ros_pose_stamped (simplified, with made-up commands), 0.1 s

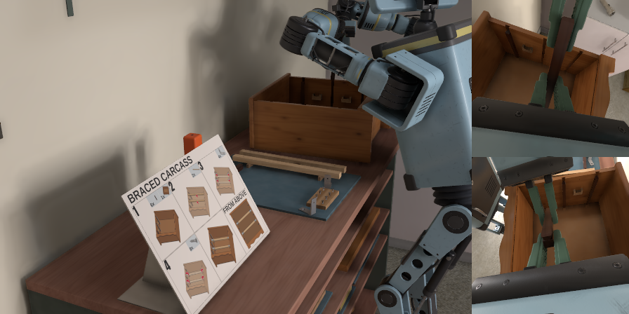R 504 -206 340, -28 66 -70, 92 39 1, 13. L 482 -155 307, 29 -64 -71, -92 -40 -1, 13. Base. Camera -622 1703 750, 61 -70 -36, -76 -65 -2
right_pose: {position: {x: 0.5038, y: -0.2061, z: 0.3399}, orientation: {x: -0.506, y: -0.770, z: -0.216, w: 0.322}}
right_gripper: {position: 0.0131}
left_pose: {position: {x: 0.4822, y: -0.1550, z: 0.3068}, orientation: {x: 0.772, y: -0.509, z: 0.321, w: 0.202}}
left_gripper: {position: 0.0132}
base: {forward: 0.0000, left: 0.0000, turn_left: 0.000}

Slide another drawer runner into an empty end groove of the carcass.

right_pose: {position: {x: 0.5038, y: -0.2058, z: 0.3401}, orientation: {x: -0.506, y: -0.771, z: -0.215, w: 0.323}}
right_gripper: {position: 0.0001}
left_pose: {position: {x: 0.4825, y: -0.1546, z: 0.3069}, orientation: {x: 0.773, y: -0.509, z: 0.321, w: 0.203}}
left_gripper: {position: 0.0000}
base: {forward: 0.0000, left: -0.0002, turn_left: 0.003}
